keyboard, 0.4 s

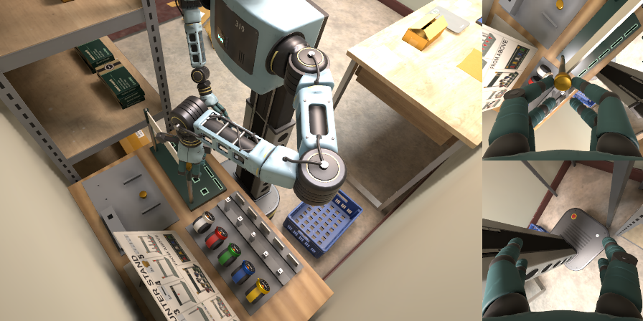R -24 1118 895, 30 79 -53, -88 45 17, 112, tips 19 -66 131, 19 66 131, -19 66 131, -19 -66 131. L -66 750 437, 0 100 0, 19 0 98, 23, tips 19 20 131, 19 -20 131, -19 -19 131, -19 19 131. Base. Camera 1880, 8 85 52, 100 -9 0

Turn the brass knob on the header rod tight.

L> a6 s11 e38 x18 thumb 0 -10 -4 index 0 18 -8 middle 0 17 -8 ring 0 -16 -7
